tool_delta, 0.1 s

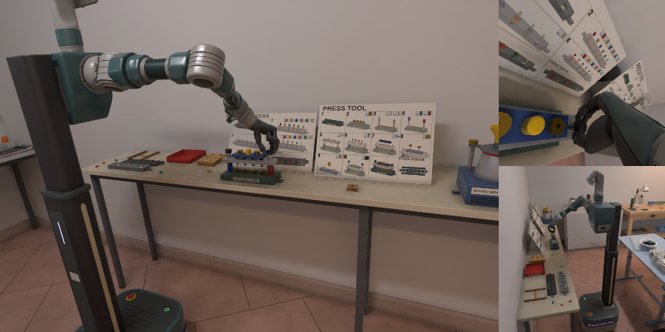R 54 331 1173, 19 94 -27, 82 0 58, 20, tips 15 28 124, 24 62 125, 6 63 125, -10 43 56, -22 42 51. Base. Camera 457, -2 31 95, 100 8 0

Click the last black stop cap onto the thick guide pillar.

R501500503500500500485t500509498i499497498m499494497r500500500l500500500 B500500500
